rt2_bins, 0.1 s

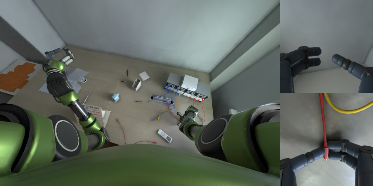R 296 -441 751, -6 -5 -100, 68 -74 0, 4, tips 0 -11 127, 12 10 130, -12 10 130. L 553 422 1464, 99 -9 13, 8 99 11, 20, tips 0 19 129, 12 -18 130, -12 -18 130. Base. Head 0 62. Camera 97 0 1805, 47 0 -88, 0 -100 0

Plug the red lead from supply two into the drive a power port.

0 132 125 140 128 128 128 255 128 126 129 128 129 128 128 129 128 128 128 128 128 128 128 215 128 128 128 128 128 128 128 128 128 128 128 128 128 128
